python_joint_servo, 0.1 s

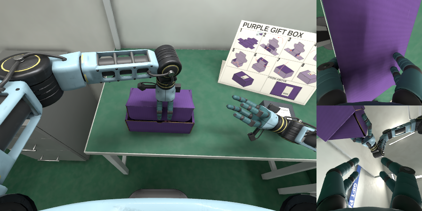R joints 16 74 -58 87 15 79 -14, 399 -263 207, 28 92 28, -83 8 55, 47, tips 19 -30 132, 19 34 132, -19 33 132, -19 -34 132. L joints 81 12 -94 87 -101 82 74, 454 -25 137, 5 -1 -100, 100 -3 5, 100, tips 19 60 130, 19 -56 131, -19 -56 131, -19 60 130. Torso joints 754. Base. Head 0 57. Camera 123 -2 640, 54 0 -84, 0 -100 0
right.servo_j([0.274, 1.291, -1.013, 1.521, 0.268, 1.378, -0.237])
right.gripper.move(0.047)
right.move_thumb(0.019, -0.030, 0.132)
right.move_index(0.019, 0.034, 0.132)
right.move_middle(-0.019, 0.033, 0.132)
right.move_ring(-0.019, -0.034, 0.132)
left.servo_j([1.411, 0.202, -1.644, 1.514, -1.771, 1.437, 1.299])
left.gripper.move(0.100)
left.move_thumb(0.019, 0.060, 0.130)
left.move_index(0.019, -0.056, 0.131)
left.move_middle(-0.019, -0.056, 0.131)
left.move_ring(-0.019, 0.060, 0.130)
torso.move(0.754)
base.move(0.000, 0.000, 0.000)
head.move(0.002, 0.996)

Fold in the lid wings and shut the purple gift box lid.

right.servo_j([0.180, 1.378, -1.071, 1.576, 0.468, 1.428, 0.084])
right.gripper.move(0.030)
right.move_thumb(0.019, -0.023, 0.131)
right.move_index(0.019, 0.022, 0.131)
right.move_middle(-0.019, 0.024, 0.131)
right.move_ring(-0.019, -0.022, 0.131)
left.servo_j([1.395, 0.195, -1.651, 1.511, -1.753, 1.446, 1.296])
left.gripper.move(0.087)
left.move_thumb(0.019, 0.055, 0.131)
left.move_index(0.019, -0.053, 0.131)
left.move_middle(-0.019, -0.052, 0.132)
left.move_ring(-0.019, 0.055, 0.131)
